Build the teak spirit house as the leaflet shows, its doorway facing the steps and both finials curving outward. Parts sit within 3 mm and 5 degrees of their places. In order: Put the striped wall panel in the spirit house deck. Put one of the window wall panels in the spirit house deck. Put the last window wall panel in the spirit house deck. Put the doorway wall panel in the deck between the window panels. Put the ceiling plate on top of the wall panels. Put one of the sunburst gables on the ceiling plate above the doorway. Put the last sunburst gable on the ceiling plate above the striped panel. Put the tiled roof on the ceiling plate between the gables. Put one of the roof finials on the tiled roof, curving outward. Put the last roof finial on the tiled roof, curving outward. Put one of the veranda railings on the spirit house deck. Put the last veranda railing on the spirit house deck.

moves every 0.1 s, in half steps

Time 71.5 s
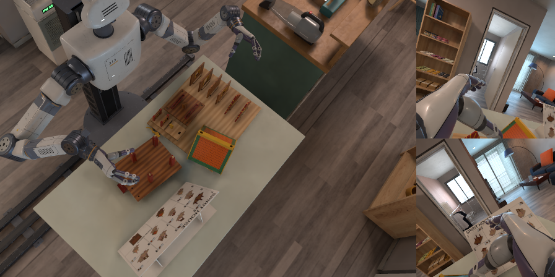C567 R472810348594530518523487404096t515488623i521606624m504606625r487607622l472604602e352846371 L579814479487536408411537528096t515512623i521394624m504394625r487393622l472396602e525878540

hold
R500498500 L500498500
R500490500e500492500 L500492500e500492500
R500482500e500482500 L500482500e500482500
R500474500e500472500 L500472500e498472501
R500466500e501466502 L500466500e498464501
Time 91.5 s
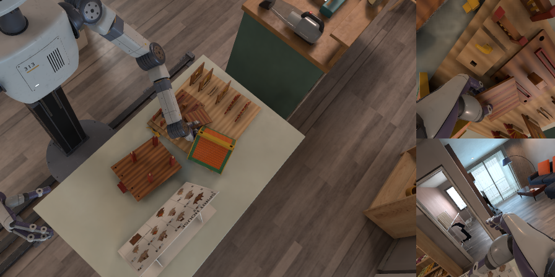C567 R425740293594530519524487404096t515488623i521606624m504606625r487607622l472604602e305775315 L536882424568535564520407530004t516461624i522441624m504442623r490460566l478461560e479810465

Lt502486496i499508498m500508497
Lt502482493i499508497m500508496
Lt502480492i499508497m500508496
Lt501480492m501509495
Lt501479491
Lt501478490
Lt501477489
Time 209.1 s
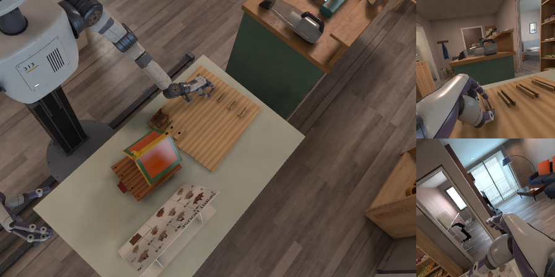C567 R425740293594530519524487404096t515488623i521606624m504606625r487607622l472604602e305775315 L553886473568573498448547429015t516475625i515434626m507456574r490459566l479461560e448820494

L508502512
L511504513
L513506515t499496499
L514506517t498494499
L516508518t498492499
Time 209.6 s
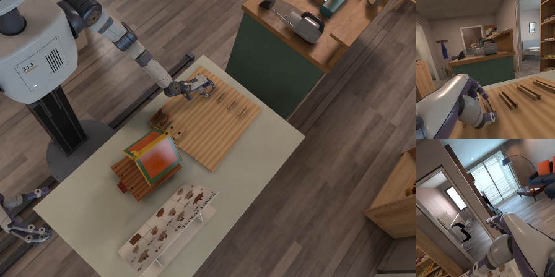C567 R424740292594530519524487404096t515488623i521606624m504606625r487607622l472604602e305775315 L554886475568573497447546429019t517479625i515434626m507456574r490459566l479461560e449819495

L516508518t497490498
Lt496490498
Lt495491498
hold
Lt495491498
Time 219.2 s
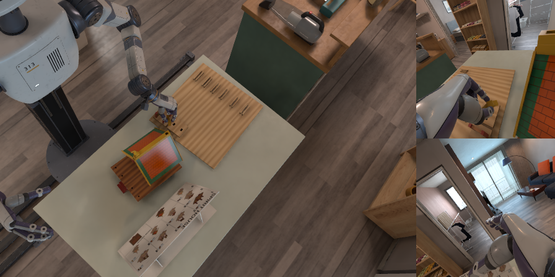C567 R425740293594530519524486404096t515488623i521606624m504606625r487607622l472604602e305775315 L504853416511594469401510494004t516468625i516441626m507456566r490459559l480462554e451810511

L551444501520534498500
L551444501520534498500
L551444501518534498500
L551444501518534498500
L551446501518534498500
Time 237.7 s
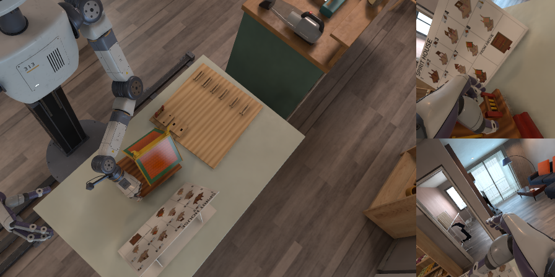C567 R425740293594530519524487404096t515488623i521606624m504606625r487607622l472604602e305775315 L469875340526595517433505574050t514498625i515409626m507457567r490460559l478459552e459814430

Lm500500506r500500503l500500504
Lm499499505r500500502l500501504
L500496500r500500502l501501504
L497484497r500500502
L494466494r500500502
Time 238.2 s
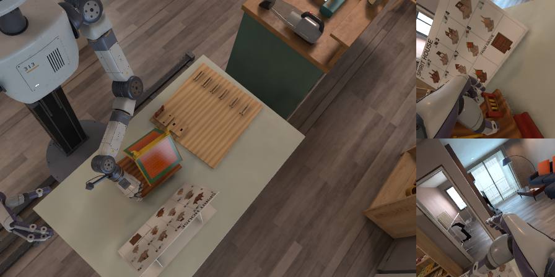C567 R425740293594530519524487404096t515488623i521606624m504606625r487607622l472604602e305775315 L469874339526595517433505574050t515498625i515408625m506456574r490459563l479461559e459814430

L486448483r500500502l500500501
L476438478500502500500r500500502e505488477
L460444498501510497500e509494495
L446458530504520492500
L443482566505526490500
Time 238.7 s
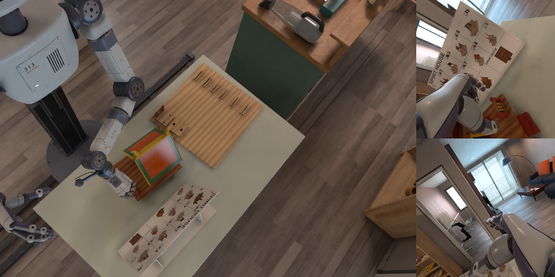C567 R425740292594530519524487404096t515488623i521606624m504606625r487607622l472604602e305775315 L461860339530594516439506579050t515498625i515408625m506456574r490460566l479461560e461813430

L444500589505530490500
L448510600508530491500e525516580
L450512602508530491500e525510580
L452514599505530490500e523506579
L452514601505530490500e520502577
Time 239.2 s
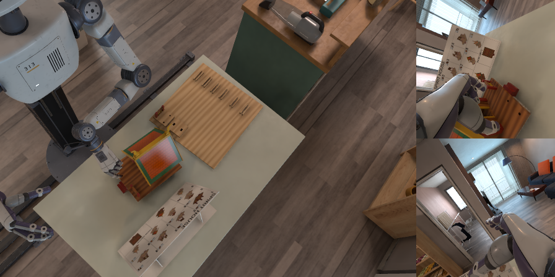C567 R425740293594530519524487404096t515488623i521606624m504606625r487607622l472604602e305775315 L448861363542590510463506593050t515498625i515408625m506456574r490460566l479461560e466817450

L457514604507532489500e525496578
L469514606507532489500e528488581
L484514608505534488500e536476587
L500514605503534489500e543464589
L515514602503534489500e548452594
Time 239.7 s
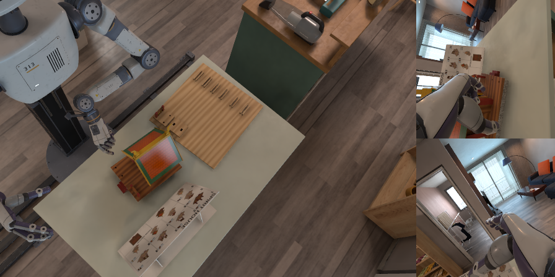C567 R425740293594530519524486404096t515488623i521606624m504606625r487607622l472604602e305775315 L442864391553585499493505600050t515498625i515408625m506456574r490460566l479461560e475813472

L531514599503534489500e551438595
L547514596500534487500e552422597
L560514590500534487500e547410594
L571514585499532490500e538404589
L577512578499530490500
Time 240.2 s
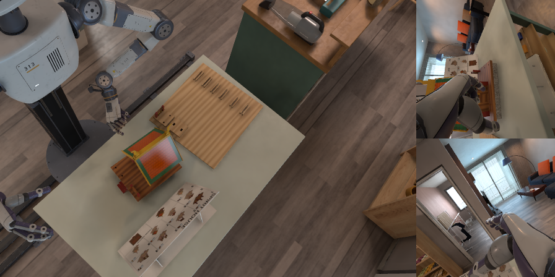C567 R425740293594530519524486404096t515488623i521606624m504606625r487607622l472604602e305775315 L455868415559579482524504597050t515498625i515408625m506456574r490460566l479461560e487792497

L580512575499528490500
L580512575496528489500
L581512577496530489500
L578514576499530490500
L574514567499526490500e499446530
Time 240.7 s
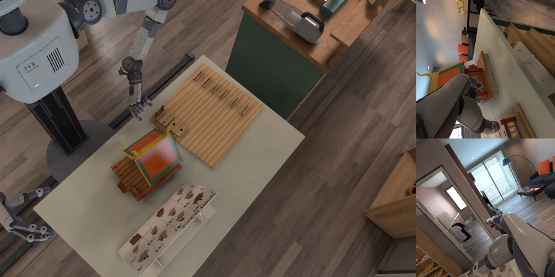C567 R425740293594530519524487404096t515488623i521606624m504606625r487607622l472604602e305775315 L476870434559572465549502587050t515498625i515408625m506456574r490460566l479461560e488770515

L566516555499522492500
L546518532499516496500
L528518516499508498500
L514510504
hold
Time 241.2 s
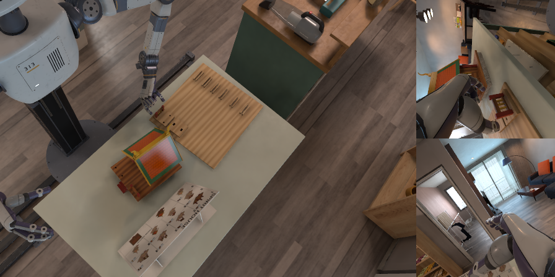C567 R425740293594530519524487404096t515488623i521606624m504606625r487607622l472604602e305775315 L487874442558570457560500580050t515498625i515408625m506456574r490460566l479461560e489766516

L499500498
hold
hold
hold
L505512494499502498500
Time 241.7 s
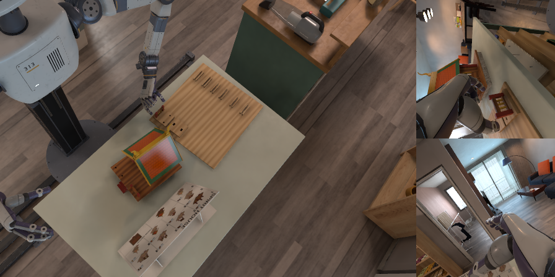C567 R425740293594530519524487404096t515488623i521606624m504606625r487607622l472604602e305775315 L487874442558570457559500580050t515498625i515408625m506456574r490460566l479461560e489766516

L512524490
L515528489
L514526491
L506516494
hold
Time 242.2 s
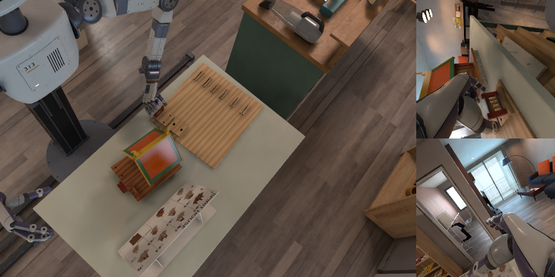C567 R425740293594530519524487404096t515488623i521606624m504606625r487607622l472604602e305775315 L489880439558569456560500580050t515498625i515408625m506456574r490460566l479461560e490771512

hold
hold
Lt500496500i500504500
hold
Li500504500
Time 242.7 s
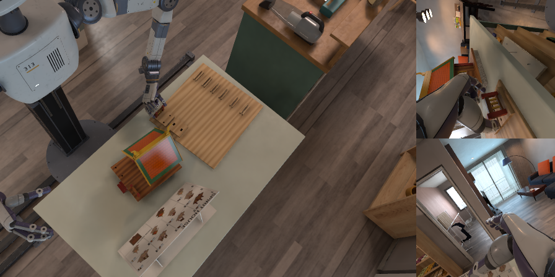C567 R425740293594530519524487404096t515488623i521606624m504606625r487607622l472604602e305775315 L489880439558569457560500580045t515494625i515412625m506456574r490460566l479461560e490771512

Lt500497500i500504500
Lt500497500i500504500
Lt500497500i500504500
Lt500497500i500505500
Lt500497500i500505500
Lt500497500i500505500
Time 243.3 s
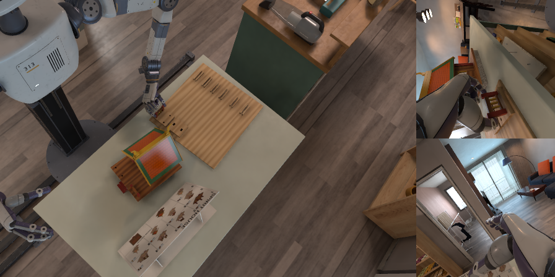C567 R425740293594530519524487404096t515488623i521606624m504606625r487607622l472604602e305775315 L489880440558569457560500580038t515491625i515419625m506456574r490460566l479461560e490771512

Lt500502500i500505500
Lt501496500i501506500l500500499
Lt500488499i501511499m501500497r500500497l501500497
Lt501480498i502515497
Lm500500497r500500497l501499497
